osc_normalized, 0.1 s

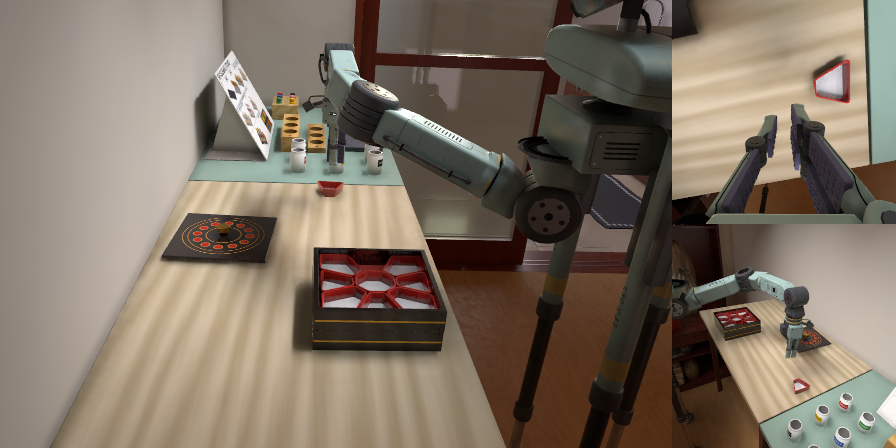R 584 -471 133, 0 2 -100, -26 -97 -2, 15. Base. Camera 650 952 621, -5 -90 -43, -100 3 4

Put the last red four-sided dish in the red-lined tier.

[0.007, -0.126, -0.078, -0.006, 0.003, 0.070, 0.75, 0.000, 0.000, 0.000]
